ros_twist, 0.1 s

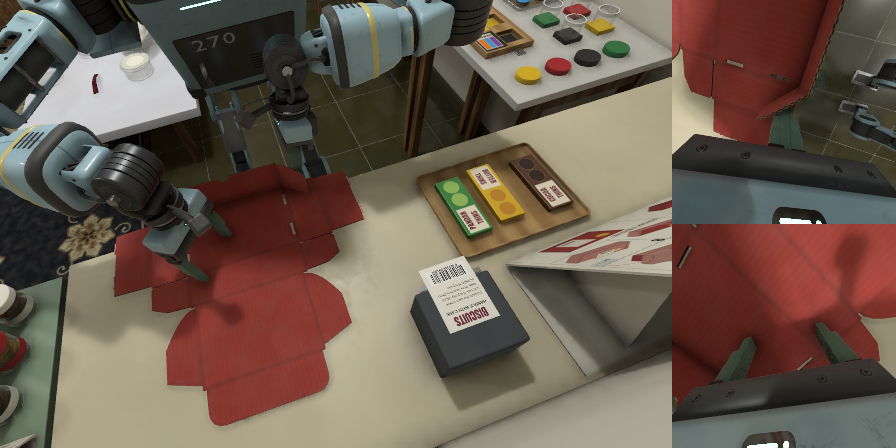R 541 -171 17, 12 17 -98, 81 -58 0, 84. L 433 27 43, 23 -14 -96, -97 -3 -23, 0. Base. Camera 913 -13 568, -53 11 -84, 33 94 -8

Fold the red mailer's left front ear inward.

right_twist: {linear: {x: 0.000, y: 0.000, z: 0.000}, angular: {x: 0.00, y: 0.00, z: 0.00}}
right_gripper: {position: 0.085}
left_twist: {linear: {x: 0.016, y: -0.170, z: 0.027}, angular: {x: -0.26, y: 0.48, z: -0.08}}
left_gripper: {position: 0.000}
cmd_vel: {linear: {x: 0.000, y: 0.000}, angular: {z: 0.00}}
